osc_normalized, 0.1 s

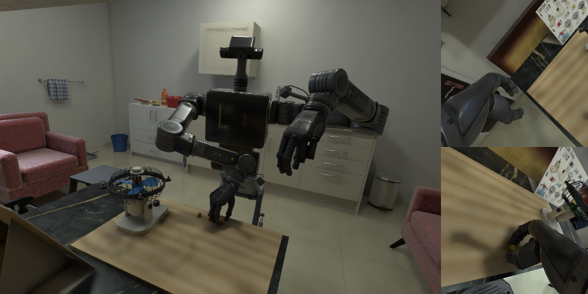R 376 56 781, 0 0 -100, 82 -57 0, 26, tips 15 26 124, 23 67 125, 6 67 125, -10 40 66, -22 39 60. L 539 259 1081, 0 -1 -100, -91 42 0, 36, tips 15 -21 125, 23 -72 125, 6 -72 126, -10 -40 66, -21 -39 59. Base. Camera 1086 239 1267, -92 -27 -28, -30 95 6

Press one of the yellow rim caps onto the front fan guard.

[0.000, 0.000, 0.000, 0.000, 0.000, 0.000, 0.53, -0.002, 0.027, 0.001, 0.001, -0.011, -0.005, 0.000, -0.011, -0.004, 0.000, 0.000, 0.000, 0.000, 0.000, 0.000, 0.000, 0.000, 0.000, 0.000, 0.000, 0.000, 0.25, 0.000, 0.000, 0.000, 0.000, 0.000, 0.000, 0.000, 0.000, 0.000, 0.000, 0.000, 0.000, 0.000, 0.000, 0.000, 0.000, 0.000, 0.000]
